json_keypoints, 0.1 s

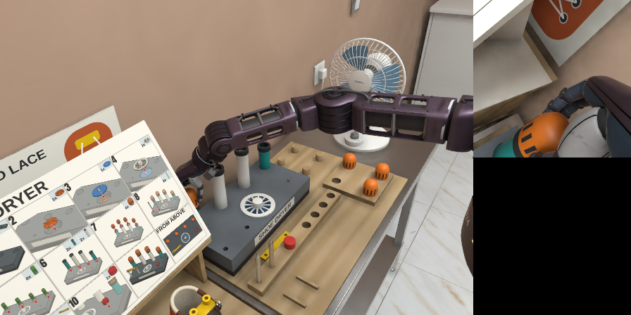R 705 -108 184, 0 3 -100, 100 9 0, 34, tips 12 14 105, 21 61 105, 5 61 105, -9 36 47, -18 35 43. Base. Camera 322 514 794, 30 -77 -57, -95 -31 -8
{"arm": {"points": [705.6, -111.8, 304.4, 678.4, -110.9, 184.4, 732.5, -106.0, 184.4], "thumb": [12.5, 14.3, 104.5], "index": [20.7, 61.1, 105.4], "middle": [5.2, 61.4, 105.0], "ring": [-8.8, 35.5, 47.0], "little": [-18.3, 35.4, 42.9]}, "base": [0.0, 0.0, 0.000]}

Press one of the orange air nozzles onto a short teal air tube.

{"arm": {"points": [705.9, -112.0, 307.3, 685.9, -110.5, 187.4, 725.3, -106.9, 187.4], "thumb": [15.3, 43.9, 95.4], "index": [18.1, 44.7, 100.9], "middle": [4.8, 46.7, 100.1], "ring": [-9.0, 35.6, 46.6], "little": [-17.9, 35.0, 42.8]}, "base": [-0.1, -0.1, 0.000]}
